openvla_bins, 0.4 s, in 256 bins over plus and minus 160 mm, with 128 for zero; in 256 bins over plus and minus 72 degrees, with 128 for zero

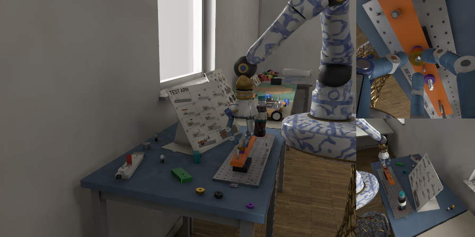R 223 78 1037, 1 97 23, -27 -22 94, 27, tips 0 -20 146, 20 6 145, -18 15 147. Base. Camera 445, -2 -97 -24

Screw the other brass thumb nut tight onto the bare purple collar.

89 125 94 127 56 111 71 128 126 129 129 130 129 127 126 128 128 128 128
